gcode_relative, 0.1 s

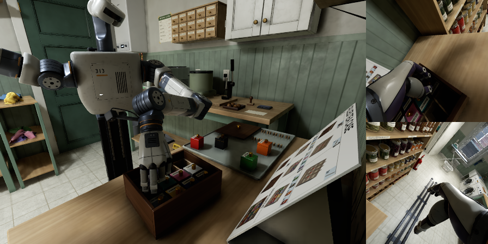R 444 -392 355, 0 0 -100, 42 -91 0, 96, tips 15 -12 123, 21 106 124, 4 106 125, -13 107 122, -28 104 102. L 612 -20 81, 0 -1 -100, -95 30 -1, 5, tips 15 -36 124, 24 -56 125, 6 -56 125, -10 -41 59, -22 -40 54. Base. Camera 970 -127 376, -82 48 -32, 51 86 -1

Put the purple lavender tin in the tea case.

T2 G91 G1 X0.0 Y0.0 Z0.0 A0.0 B0.0 C0.0 S0.0
